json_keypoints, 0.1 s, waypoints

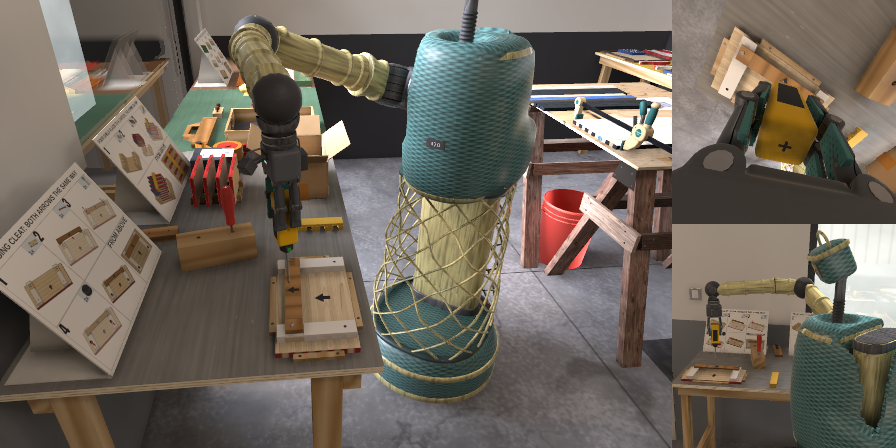R 856 -51 241, -2 -1 -100, -55 -83 2, 42. Base. Camera 1473 479 695, -72 -47 -51, -55 83 0
{"arm": {"points": [858.0, -49.1, 361.3, 873.0, -25.1, 240.7, 838.9, -76.4, 242.0]}, "base": [0.0, 0.0, 0.000]}

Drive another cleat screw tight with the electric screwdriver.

{"arm": {"points": [900.2, -14.6, 361.0, 913.2, 5.4, 240.6, 886.4, -38.8, 241.5]}}
